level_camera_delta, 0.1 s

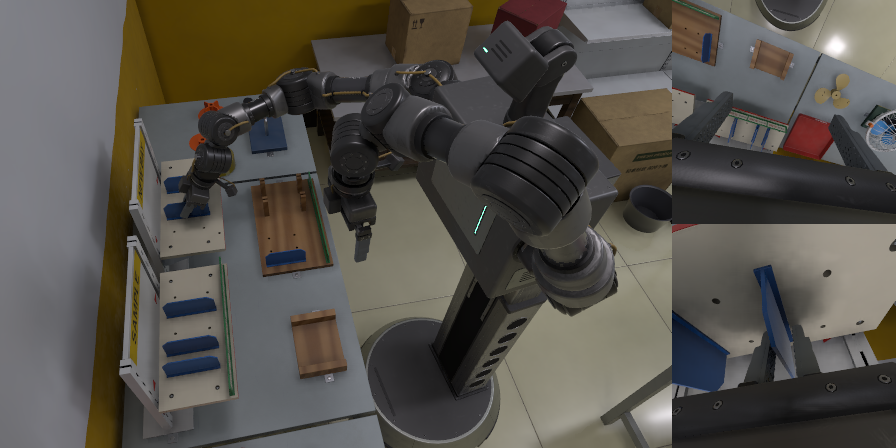R -389 1098 900, -50 86 -10, 20 0 -98, 20. L 44 735 562, 0 100 0, 33 0 -94, 110. Base. Camera 1287, 2 79 62, 100 -3 0

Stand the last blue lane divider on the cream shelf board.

R501499500500500500500 L500500500 B500500500
